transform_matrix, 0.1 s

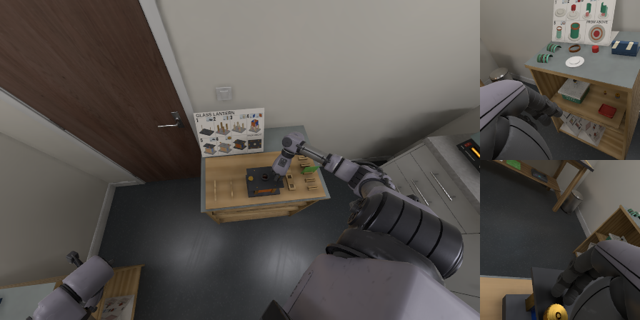R 276 -438 1008, 0 1 -100, -25 97 1, 42, tips 15 18 124, 23 75 125, 5 75 125, -11 40 66, -27 38 59. L 479 359 1159, 34 0 -94, 19 -98 7, 96, tips 15 12 123, 26 -105 124, 5 -106 125, -16 -106 122, -40 -102 103. Base. Camera 204 -47 1822, 32 -34 -88, -73 -69 0
right matrix: -0.969 -0.245 0.002 0.276 -0.245 0.969 0.007 -0.438 -0.003 0.006 -1.000 1.008; gripper: 0.042; thumb: 0.015 0.018 0.124; index: 0.023 0.075 0.125; middle: 0.005 0.075 0.125; ring: -0.011 0.040 0.066; little: -0.027 0.038 0.059
left matrix: 0.920 0.195 0.341 0.479 0.206 -0.979 0.003 0.359 0.334 0.067 -0.940 1.159; gripper: 0.096; thumb: 0.015 0.012 0.123; index: 0.026 -0.105 0.124; middle: 0.005 -0.106 0.125; ring: -0.016 -0.106 0.122; little: -0.040 -0.102 0.103
base: 0.000 0.000 0.000

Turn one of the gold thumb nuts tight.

right matrix: -0.969 -0.246 -0.004 0.276 -0.246 0.969 0.001 -0.436 0.004 0.002 -1.000 1.008; gripper: 0.040; thumb: 0.015 0.021 0.124; index: 0.023 0.073 0.125; middle: 0.005 0.073 0.125
left matrix: 0.920 0.195 0.341 0.479 0.206 -0.979 0.003 0.360 0.334 0.067 -0.940 1.159
